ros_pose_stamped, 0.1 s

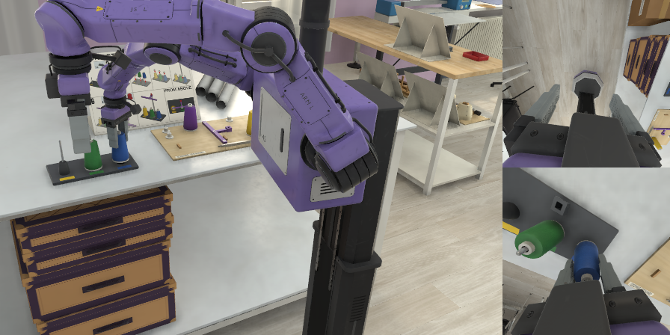R 459 -519 970, 1 -1 -100, -63 -77 0, 45. L 555 115 1288, 0 0 -100, 0 -100 0, 94. Base. Camera 532 1013 1689, -29 -83 -48, -95 31 4
right_pose: {position: {x: 0.4588, y: -0.5188, z: 0.9699}, orientation: {x: 0.942, y: -0.336, z: 0.004, w: 0.002}}
right_gripper: {position: 0.0448}
left_pose: {position: {x: 0.5550, y: 0.1147, z: 1.2877}, orientation: {x: 1.000, y: 0.000, z: 0.000, w: 0.000}}
left_gripper: {position: 0.0940}
base: {forward: 0.0000, left: 0.0000, turn_left: 0.000}

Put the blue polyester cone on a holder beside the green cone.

right_pose: {position: {x: 0.4587, y: -0.5189, z: 0.9599}, orientation: {x: 0.942, y: -0.336, z: 0.004, w: 0.001}}
right_gripper: {position: 0.0349}
left_pose: {position: {x: 0.5549, y: 0.1145, z: 1.2877}, orientation: {x: 1.000, y: 0.000, z: 0.000, w: 0.000}}
